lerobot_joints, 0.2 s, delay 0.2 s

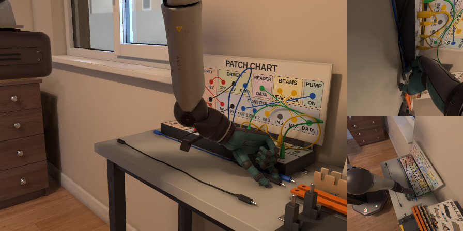R joints 47 80 19 95 10 -53 -84, 520 -331 12, 4 -73 -68, 100 5 0, 16, tips 13 25 125, 14 70 126, 7 43 74, -10 40 66, -22 39 59. Torso joints 778. Base. Camera -98 -701 332, 64 73 -25, 75 -66 1
{"j1.pos": 47.2, "j2.pos": 80.2, "j3.pos": 19.3, "j4.pos": 94.7, "j5.pos": 10.2, "j6.pos": -52.9, "j7.pos": -84.3, "grip.pos": 17, "thumb_x.pos": 13.4, "thumb_y.pos": 25.2, "thumb_z.pos": 124.8, "index_x.pos": 14.2, "index_y.pos": 70.4, "index_z.pos": 126.0, "middle_x.pos": 6.5, "middle_y.pos": 43.0, "middle_z.pos": 73.7, "ring_x.pos": -9.8, "ring_y.pos": 40.0, "ring_z.pos": 65.7, "little_x.pos": -21.6, "little_y.pos": 39.3, "little_z.pos": 59.3, "t1.pos": 778.1, "forward.pos": 0.0, "left.pos": 0.0, "turn_left.pos": 0.0}

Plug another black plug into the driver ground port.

{"j1.pos": 47.2, "j2.pos": 80.5, "j3.pos": 19.2, "j4.pos": 94.4, "j5.pos": 10.1, "j6.pos": -52.6, "j7.pos": -84.2, "grip.pos": 0, "thumb_x.pos": 14.7, "thumb_y.pos": 35.4, "thumb_z.pos": 124.0, "index_x.pos": 15.4, "index_y.pos": 58.7, "index_z.pos": 125.3, "middle_x.pos": 6.4, "middle_y.pos": 43.7, "middle_z.pos": 74.5, "ring_x.pos": -9.8, "ring_y.pos": 39.9, "ring_z.pos": 65.7, "little_x.pos": -21.3, "little_y.pos": 39.2, "little_z.pos": 58.8, "t1.pos": 777.9, "forward.pos": -0.1, "left.pos": 0.0, "turn_left.pos": 0.0}
